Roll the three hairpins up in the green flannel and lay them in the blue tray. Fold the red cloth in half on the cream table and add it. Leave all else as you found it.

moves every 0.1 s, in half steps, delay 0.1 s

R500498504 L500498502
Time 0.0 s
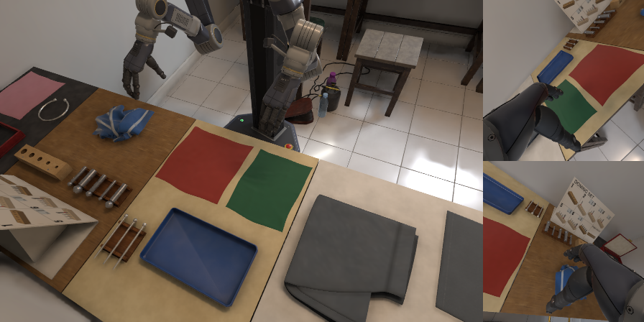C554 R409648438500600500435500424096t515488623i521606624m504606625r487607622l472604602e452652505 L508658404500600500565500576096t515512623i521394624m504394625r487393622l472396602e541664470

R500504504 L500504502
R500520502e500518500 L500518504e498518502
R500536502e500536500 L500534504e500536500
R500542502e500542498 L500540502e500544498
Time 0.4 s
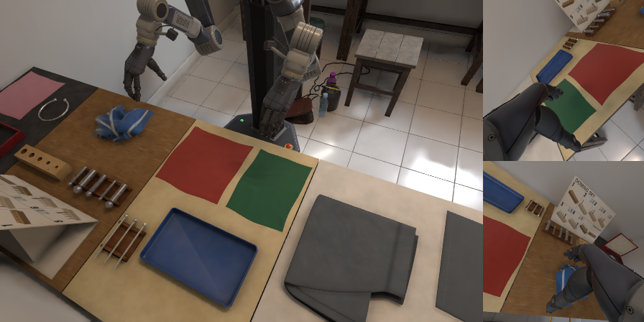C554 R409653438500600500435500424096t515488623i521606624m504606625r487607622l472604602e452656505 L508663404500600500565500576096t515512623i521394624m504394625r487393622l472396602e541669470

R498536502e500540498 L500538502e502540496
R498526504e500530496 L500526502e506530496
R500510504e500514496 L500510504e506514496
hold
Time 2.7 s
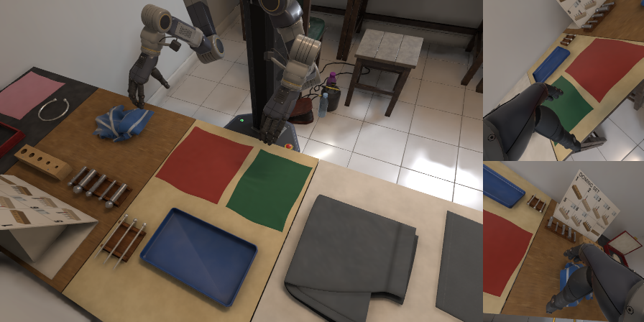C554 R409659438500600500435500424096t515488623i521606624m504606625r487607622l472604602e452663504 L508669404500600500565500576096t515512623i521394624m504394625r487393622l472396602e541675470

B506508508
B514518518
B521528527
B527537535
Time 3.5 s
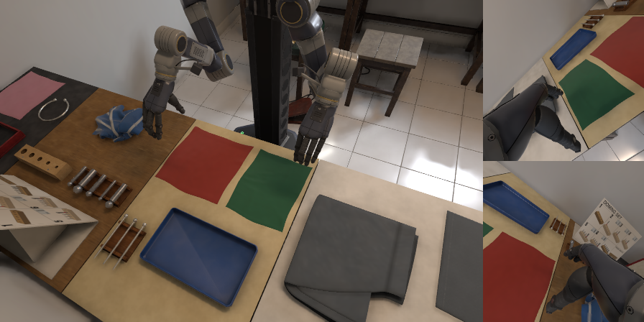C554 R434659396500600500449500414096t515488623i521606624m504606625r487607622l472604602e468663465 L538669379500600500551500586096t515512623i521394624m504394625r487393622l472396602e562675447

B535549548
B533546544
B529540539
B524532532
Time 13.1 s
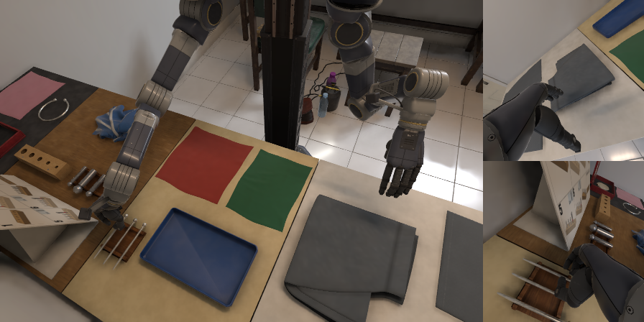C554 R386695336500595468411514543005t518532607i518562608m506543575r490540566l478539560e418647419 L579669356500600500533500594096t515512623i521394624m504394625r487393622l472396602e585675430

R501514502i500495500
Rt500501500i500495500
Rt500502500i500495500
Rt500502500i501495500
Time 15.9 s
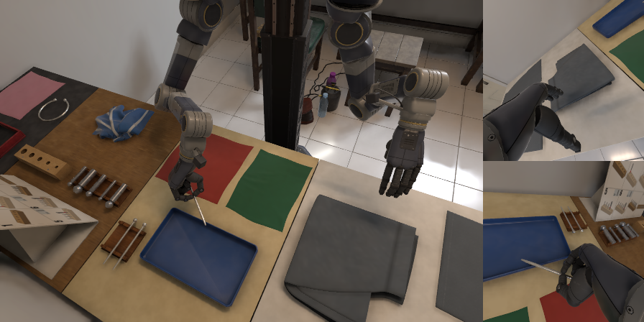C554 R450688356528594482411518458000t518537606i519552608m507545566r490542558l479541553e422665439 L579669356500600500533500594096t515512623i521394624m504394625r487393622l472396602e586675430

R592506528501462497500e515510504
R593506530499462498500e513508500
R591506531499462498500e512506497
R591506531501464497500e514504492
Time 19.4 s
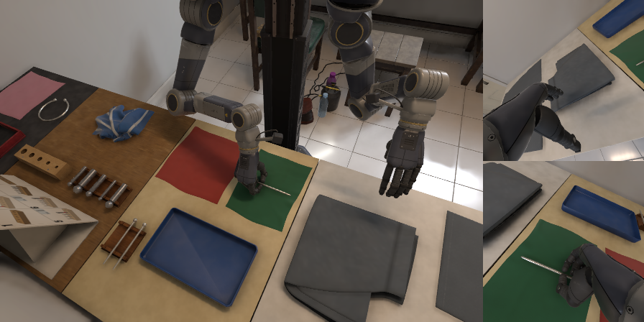C554 R496701371535594503454520414001t518535606i518558608m506544573r490541562l478539557e431670440 L579669356500600500533500594096t515512623i521394624m504394625r487393622l472396602e586675430

Rt500499500i500503500m500500501r500500502
Rr500500502l500500501
Rr500500502l501500501
hold
R499494503i499500500
R499486503e493492485
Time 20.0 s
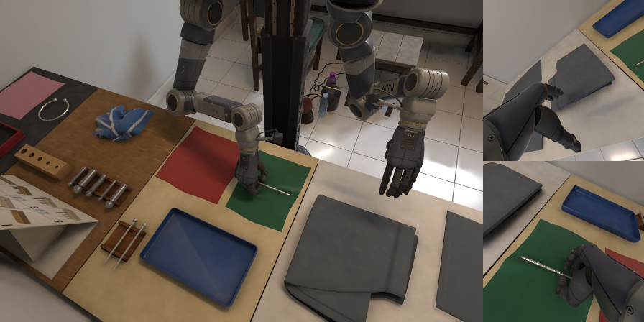C554 R496701371535594503454521414003t518534606i518561608m506544574r490541565l479539559e431670440 L579669356500600500533500594096t515512623i521394624m504394625r487393622l472396602e586675430

R501474502500498500500e493490481
R501464502i500499500e497490479
R488454499500504500500t500496500i500503500e496486477
R473442493500512500500
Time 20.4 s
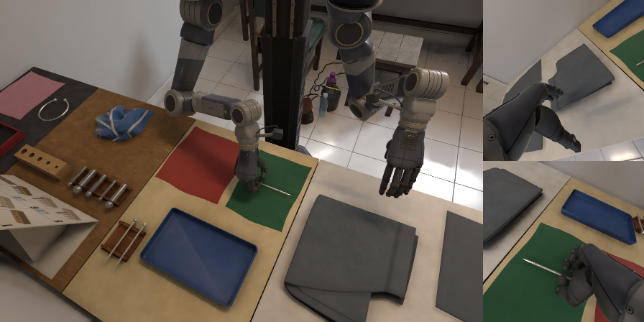C554 R496695371535594503454520414004t518534606i518561608m506544574r490541566l479539559e430667436 L579669356500600500533500594096t515512623i521394624m504394625r487393622l472396602e586675430

R451452485501520502500
R430476477499530503500t500499500
R416494470498536501500
R413500469498538501500e483498512
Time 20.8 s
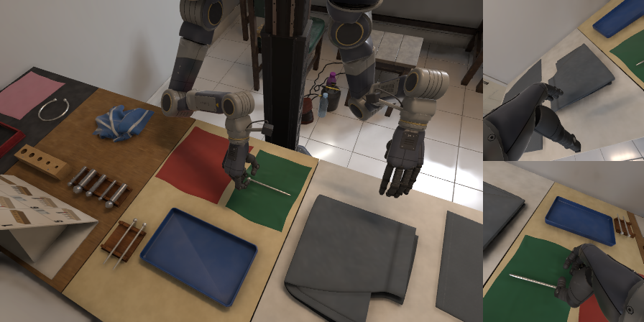C554 R484687366534594497439520424009t518530606i518564608m506544574r490541566l479539559e428666435 L579669356500600500533500594096t515512623i521394624m504394625r487393622l472396602e586675430

R414500471499538503500
R414498471499538503500
R414498471501536502500
R416498470499536503500
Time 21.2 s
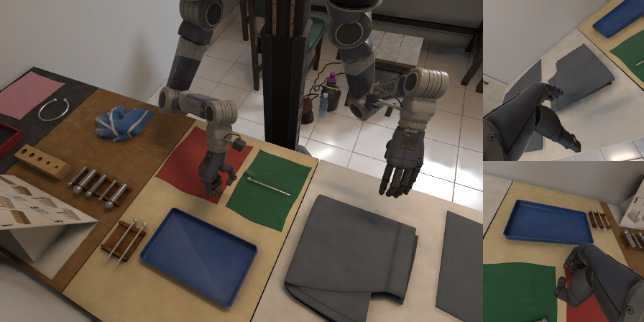C554 R464687359531594487419519444009t518530606i518564608m506544574r490541566l479539559e425665436 L579669356500600500533500594096t515512623i521394624m504394625r487393622l472396602e586675430

R416498470499538503500e487486491
R416498470499538503500e485484487
R416498470499536503500e489484485
R416498470499536503500e490484483
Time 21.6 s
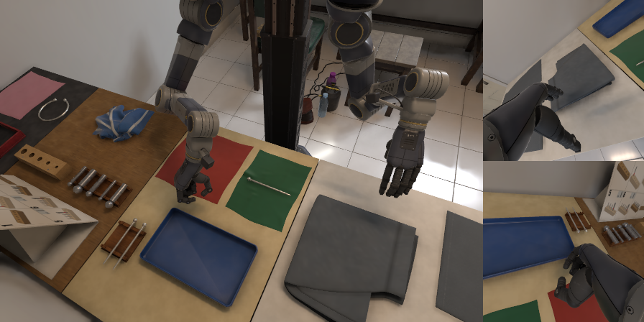C554 R445687351525595479406517469009t518530606i518564608m506544574r490541566l479539559e422662434 L579669356500600500533500594096t515512623i521394624m504394625r487393622l472396602e586675430

R418498469499538503500e490482478
R418500469499538503500e493480475
R416498470499536503500e492476473
R416496470498536501500e493472470
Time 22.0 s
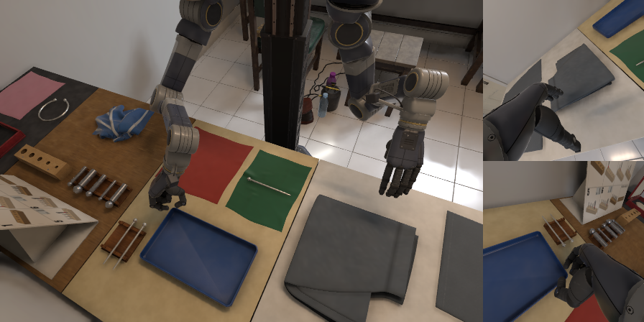C554 R426687344516595473401516497009t518530606i518564608m506544574r490541566l479539559e420658429 L579669356500600500533500594096t515512623i521394624m504394625r487393622l472396602e586675430

R418498469498538501500e496470467
R418498469499538503500e499466463
R420498470499536503500e500462461
R424498473499534503500
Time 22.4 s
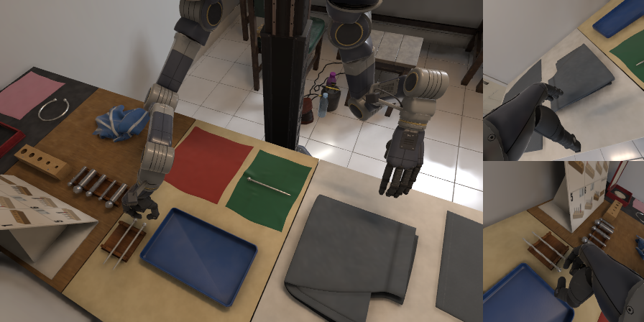C554 R407686337507595469404515525009t518530606i518564608m506544574r490541566l479539559e420650421 L579669356500600500533500594096t515512623i521394624m504394625r487393622l472396602e586675430

R437498478499528503500
R456496485499520503500
R474498492499512503500
R490498498
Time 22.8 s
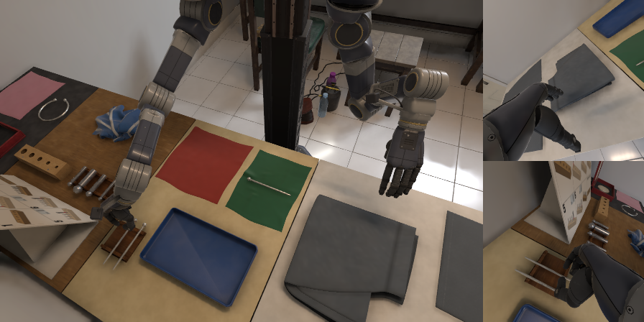C554 R395686332500595468411514542009t518530606i518564608m506544574r490541566l479539559e421644414 L579669356500600500533500594096t515512623i521394624m504394625r487393622l472396602e586675430

hold
hold
hold
R499512503
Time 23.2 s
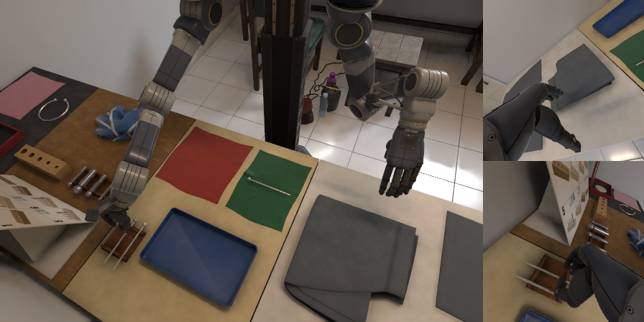C554 R394686332499595468411514543009t518530606i518564608m506544574r490541566l479539559e421644414 L579669356500600500533500594096t515512623i521394624m504394625r487393622l472396602e586675430

R499526503
R501536502
R501540502t500504500i500496500
R499536503t500505500i500495500
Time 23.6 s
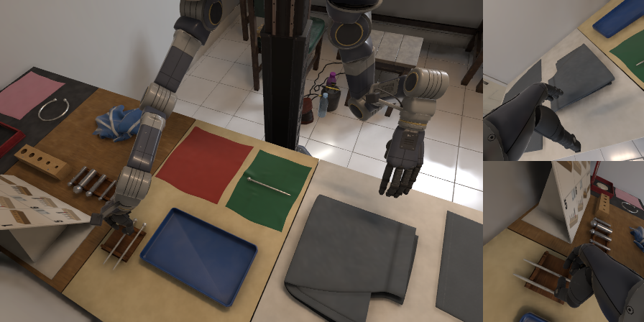C554 R394694332499595468411514543007t518531606i518563608m506544574r490541566l479539559e422646415 L579669356500600500533500594096t515512623i521394624m504394625r487393622l472396602e586675430

R499528503i501495500
R501516502i501495500
Rt500501500i501495500
Rt500502500i500495500
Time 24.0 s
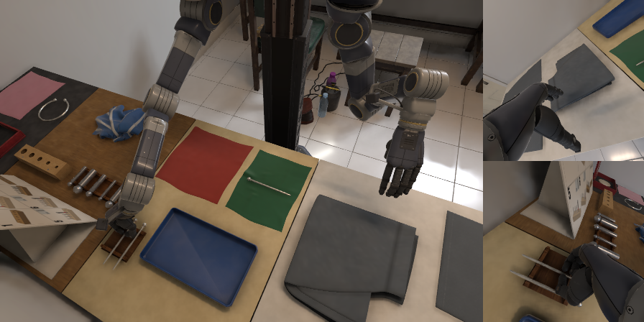C554 R394698331499595468411514543000t518535606i519556608m506544574r490541566l479539559e423647415 L579669356500600500533500594096t515512623i521394624m504394625r487393622l472396602e586675430

Rt500502500i500495500
Rt500503500
Rt500503500i500499500
Rt500500499i500498499
Rt500502498i501496497m500500499r500500499l500500499
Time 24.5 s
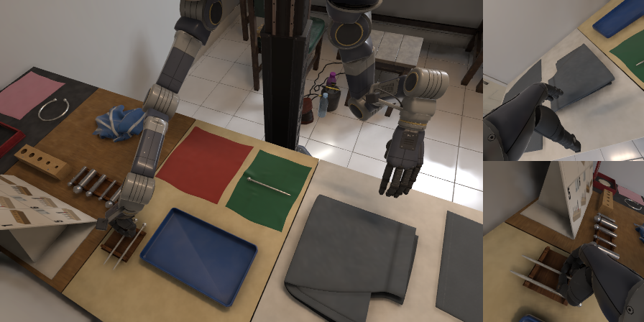C554 R394698332499595468411514543000t518537607i519553609m506543574r490541566l479539559e423647415 L579669356500600500533500594096t515512623i521394624m504394625r487393622l472396602e586675430

R499498503i501495497m500500497r500500497l500500498
R499490503t500504498i501494497m500500497l500500497
R499480503t500505498m500500497r500500497
R501472502t500504498i501496498m500500497r500500497l501501498
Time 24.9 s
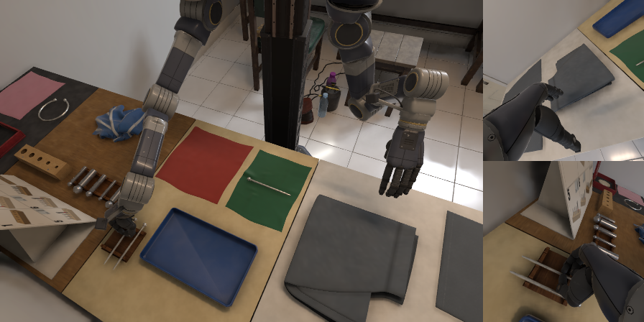C554 R394696332499595468411514543000t518536606i519552608m506544571r490540562l479539556e423646415 L579669356500600500533500594096t515512623i521394624m504394625r487393622l472396602e586675430

R502464504t500503498m500500497r500500497l500501498
R507448506500496500500m500500497r500501498l500501498
R517438508500492500500i500497498e483490506
R541456517499482498500e484508518
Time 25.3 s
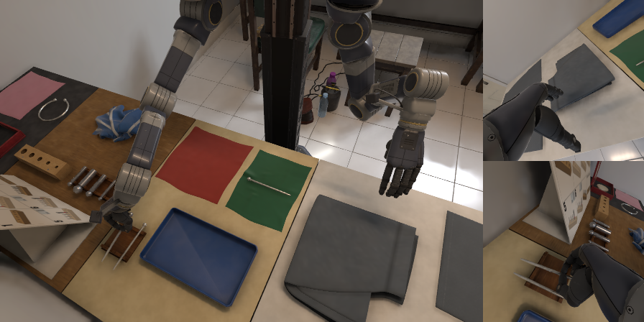C554 R396685332500595468410514540000t518536606i519552608m506544567r490541560l478541554e420645416 L579669356500600500533500594096t515512623i521394624m504394625r487393622l472396602e586675430

R565484527501470497500e491530533
R576502531502466499500t501504498i501496498
R578506530501466497500t501505498i501496497m500501499r499501499l500500499
R578508530501464497500i501495497m500501498r499501498l500500498
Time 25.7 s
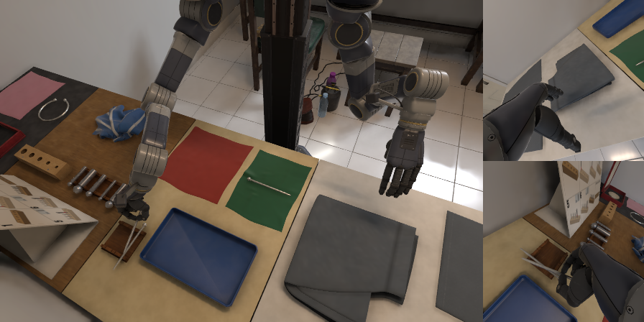C554 R412684338509595469403515518000t518536606i519552608m506544566r490542559l478541554e420653423 L579669356500600500533500594096t515512623i521394624m504394625r487393622l472396602e586675430

R578508530501464497500t500503498i500497498l500500499
R578506530501466497500m500499500
R578506530501466497500m500500501r500500501l501500501e505520524
R577506529499464498500e502518523
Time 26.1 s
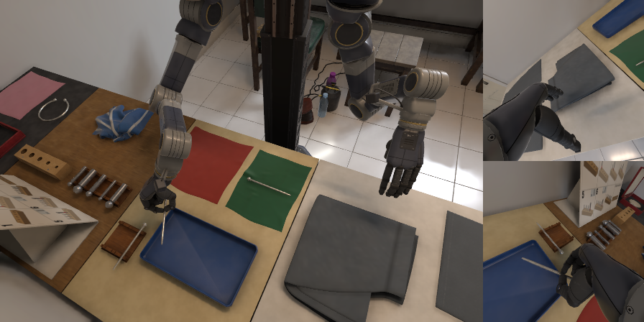C554 R430686345518595473402516491000t518536606i519552608m506544566r490542558l478541553e421659430 L579669356500600500533500594096t515512623i521394624m504394625r487393622l472396602e586675430

R577506529499464498500e507518521
R578506530501466497500e510516517
R577506529501466497500
R577508529501464497500
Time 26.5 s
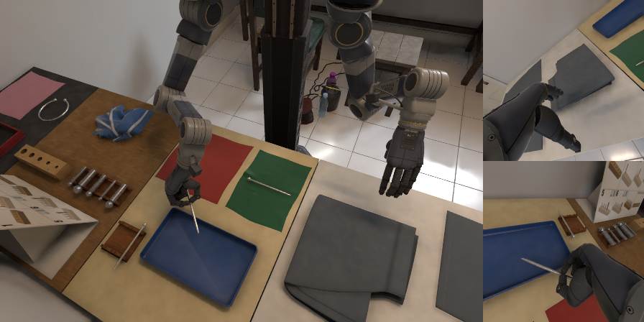C554 R447687351525595479408517466000t518536606i519552608m506544566r490542559l479541553e423663435 L579669356500600500533500594096t515512623i521394624m504394625r487393622l472396602e586675430

R578506530501464497500
R578506530501466497500
R577506529501466497500e508506503
R577506529499464498500e504502500
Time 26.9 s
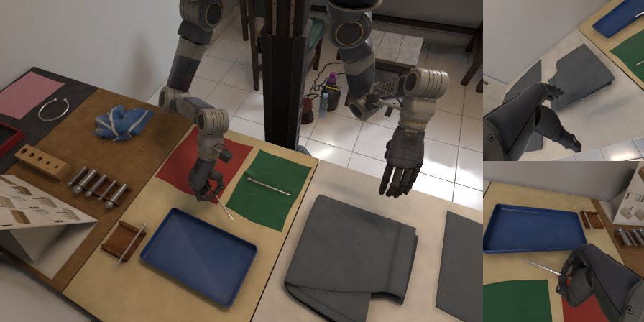C554 R465689357531594488420519442000t518536606i519552608m506544566r490542559l479541553e426666437 L579669356500600500533500594096t515512623i521394624m504394625r487393622l472396602e586675430

R577506529499464498500
R580506530501466497500
R579506528501466497500
R572506527502468499500
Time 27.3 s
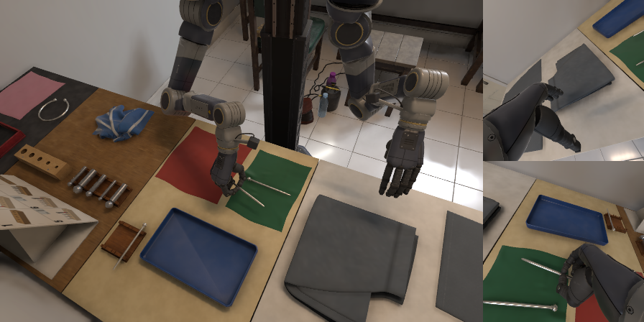C554 R483691363534594497439520423000t518536606i519552608m506544566r490542559l479541553e428667436 L579669356500600500533500594096t515512623i521394624m504394625r487393622l472396602e586675430

R564504524501472497500e508496488
R549502520499478498500
R530502513499486498500
R515500509500492500500
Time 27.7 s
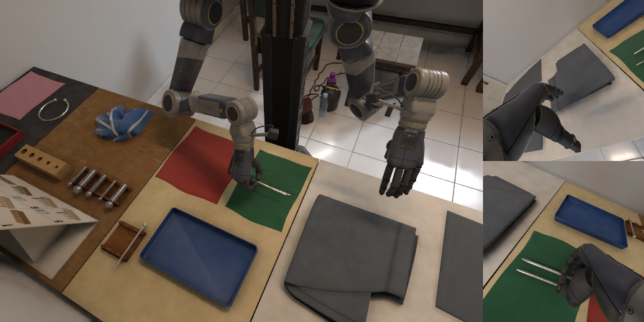C554 R494692367535594503453520414000t518536606i519552608m506544566r490542559l479541553e430666434 L579669356500600500533500594096t515512623i521394624m504394625r487393622l472396602e585675430

hold
hold
hold
R498510501
R498520501
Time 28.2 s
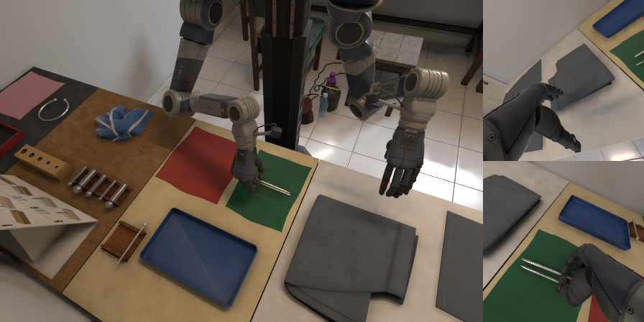C554 R494692368535594504454520413000t518536606i519552608m506544566r490542559l479541553e430666434 L579669356500600500533500594096t515512623i521394624m504394625r487393622l472396602e585675430

R499528503499502498500
R499532503t500502499i500498498m500500501
R499528503t500501500i500499500
R498522501t500499500i500501500m500500499
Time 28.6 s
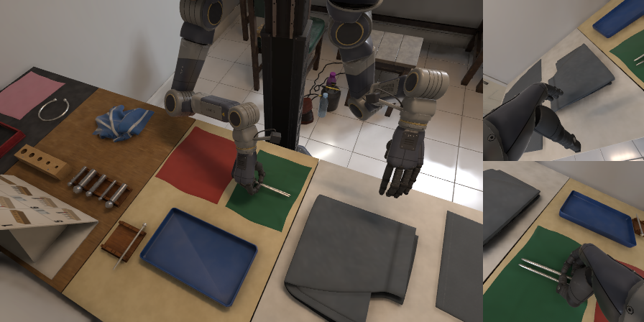C554 R494699368535594503454521414000t518536606i519552608m506544566r490542559l479541553e431669438 L579669356500600500533500594096t515512623i521394624m504394625r487393622l472396602e585675430

R498512501t500497500i500502500m500500499
Rt500496500i500504500
Rt500495500i499504500
Ri499503500
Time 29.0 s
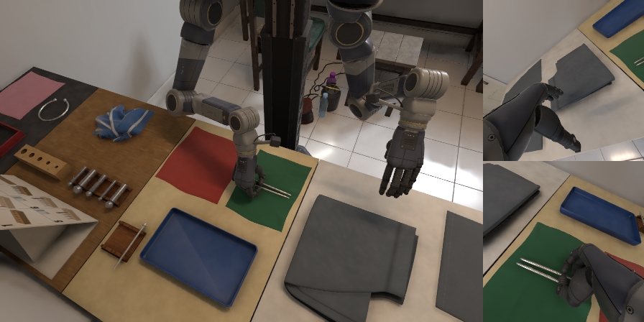C554 R494701368535594503453520414002t518533606i519555608m506544566r490542559l479541553e431669439 L579669356500600500533500594096t515512623i521394624m504394625r487393622l472396602e585675430

Rt500499500i499505500m500500502r500499501l500499501
R499496503t500502501i500504500m500499503r500500502
R499488503m500499503r500500502l500500502e493494490
R500474500t500502500m500500504r500500502l500500502
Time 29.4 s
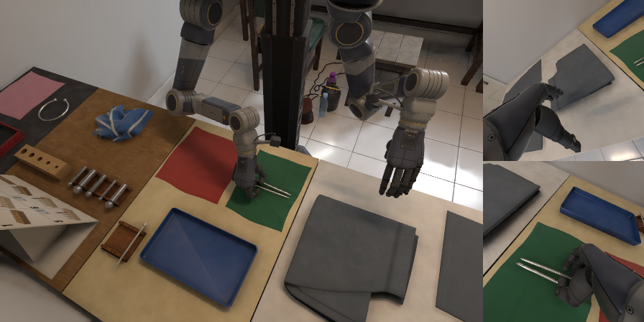C554 R494700368535594503453520414005t517532607i518560608m506544568r490542560l478540554e430669438 L579669356500600500533500594096t515512623i521394624m504394625r487393622l472396602e586675430

R501462502502500499500m500500504r500500502
R490452498502504499500t500497500i499503500m500500504r500500502l500500502
R472446491500512500500t500497500m500500503r500500502
R451454485498522501500r500500502l501500502
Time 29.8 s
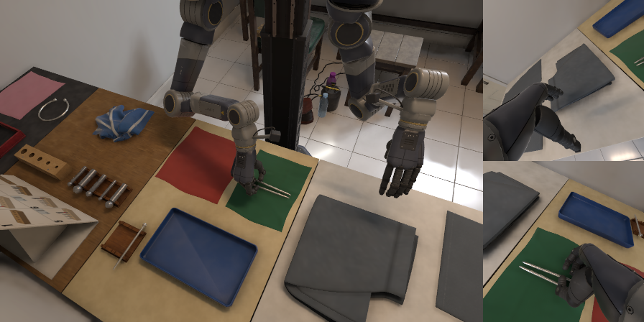C554 R493692367536593503451521415006t518532607i518563608m506543573r490542563l478540557e430666434 L579669356500600500533500594096t515512623i521394624m504394625r487393622l472396602e586675430

R435478477498530501500e485490496
R425494471501536502500i500500499r500499501
R422500470501538502500r500499501l500499501
R422500470499536503500
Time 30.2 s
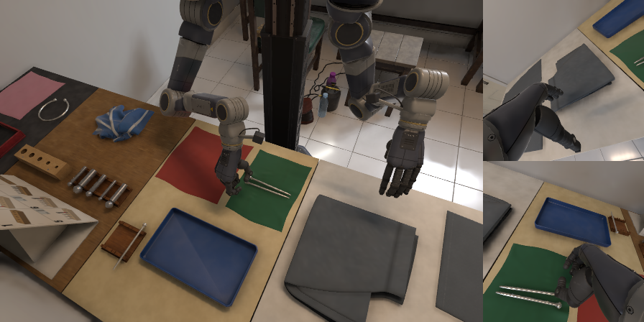C554 R478687361534594494432520429008t517530607i518564608m506544574r490541565l479540558e427665434 L579669356500600500533500594096t515512623i521394624m504394625r487393622l472396602e586675430

R423498471499536503500r500499501
R423498471499538503500
R423500471499538503500e490488492
R425500471499536503500
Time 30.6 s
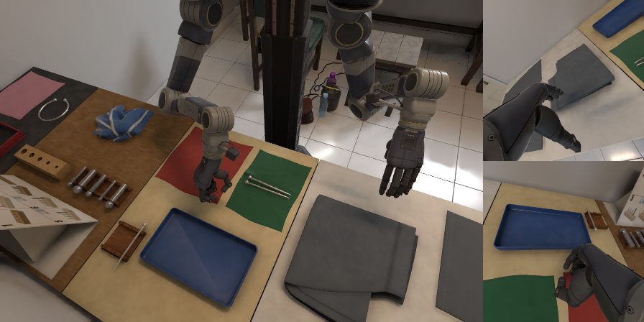C554 R461687354530594485415519451008t518530607i518564607m506544574r490540566l478539559e425664433 L579669356500600500533500594096t515512623i521394624m504394625r487393622l472396602e586675430

R424498469499536503500
R425498471499536503500
R425498471499536503500
R425498471499536503500
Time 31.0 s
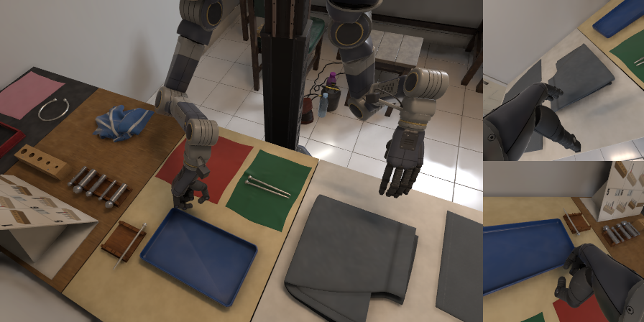C554 R444687346523595477404517476008t518530607i518564607m506544574r490540566l478539559e424661430 L579669356500600500533500594096t515512623i521394624m504394625r487393622l472396602e586675430

R424498469499538503500e492474473
R425498471499538503500e493472470
R425498471498536501500e497472469
R427500470498536501500e499470465
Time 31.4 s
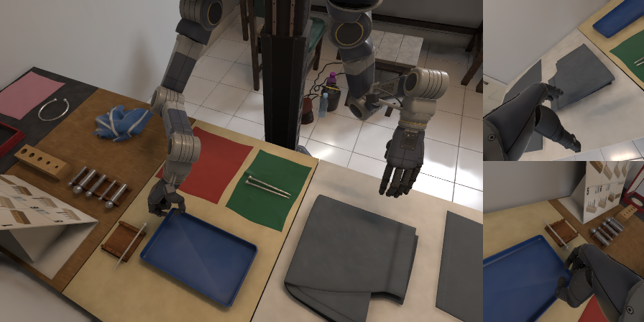C554 R427687339514595471401516504008t518530607i518564607m506544574r490540566l478539559e423655424 L579669356500600500533500594096t515512623i521394624m504394625r487393622l472396602e585675430

R426498468499536503500
R427498470499536503500
R432498472499534503500
R443498477499528503500
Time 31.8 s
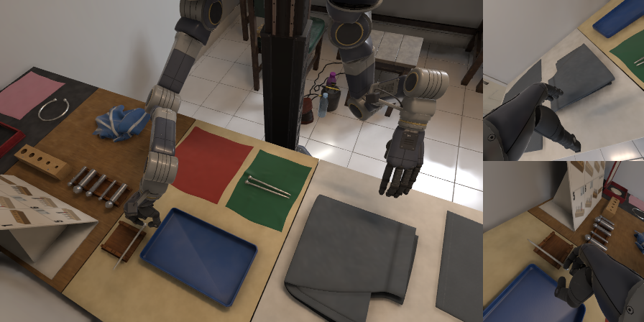C554 R410687332505595468406515531008t518530607i518564607m506544574r490540566l478539559e424647415 L579669356500600500533500594096t515512623i521394624m504394625r487393622l472396602e585675430

R458498484499520503500
R474498492498512501500
R490498498500506500500
hold
